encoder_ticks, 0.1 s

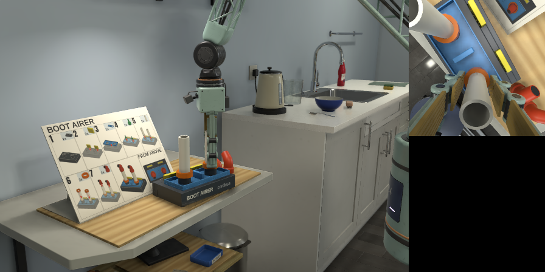R joints 9 40 118 1 23 155, 693 -100 119, -1 1 -100, 27 -96 -1, 51. Torso joints 179. Base. Camera 486 1211 518, 17 -96 -24, -99 -17 0
2147,2505,3385,2057,2309,3812,51,179,0,0,2048

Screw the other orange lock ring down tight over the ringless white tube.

2145,2505,3389,2047,2300,3948,61,179,0,0,2048
